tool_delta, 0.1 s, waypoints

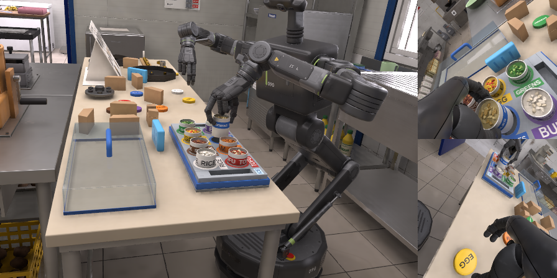R -53 358 1573, 1 100 0, 10 0 -100, 65, tips 15 7 125, 24 87 126, 6 87 126, -9 40 66, -22 39 59. L 67 354 1051, 0 100 -1, 92 0 38, 44, tips 15 -16 124, 24 -76 125, 6 -75 125, -10 -43 55, -22 -41 51. Base. Camera 457, 3 37 93, 100 -8 0

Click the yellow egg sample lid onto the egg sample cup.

R500500554500500500499t500500500i500501500m501501500r500500500l500500500 L500501522500500500485t502473494i499513497m500514496r500500500l500500500 B500500500
